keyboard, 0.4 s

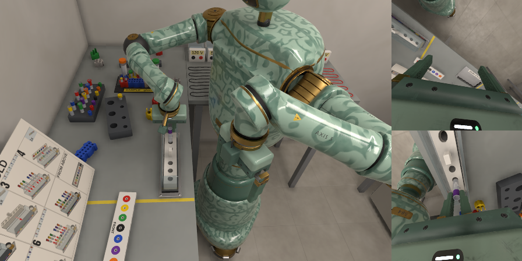R -58 675 661, -1 97 24, -100 0 -6, 15. L 115 478 331, 0 100 0, 50 0 -87, 110. Base. Camera 805, 4 72 70, 100 -5 0

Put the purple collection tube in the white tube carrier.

R> f19 x3
